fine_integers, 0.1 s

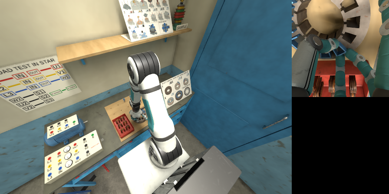R 435 -43 67, 3 0 -100, -55 84 -2, 16, tips 0 -17 146, 89 -29 146, 10 13 146, -9 12 146, -89 -29 145. Base. Camera 7 143 886, 55 -37 -75, -56 -83 0
43523,-4261,6656,-8865,29842,-131,1615,0,-1737,14645,8885,-2906,14559,973,1293,14591,-881,1173,14629,-8913,-2906,14541,0,0,0

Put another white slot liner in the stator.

43538,-4281,6667,-8860,29838,-136,1684,0,-1837,14645,8875,-2913,14565,973,1393,14591,-881,1273,14629,-8903,-2911,14547,-1,-1,2
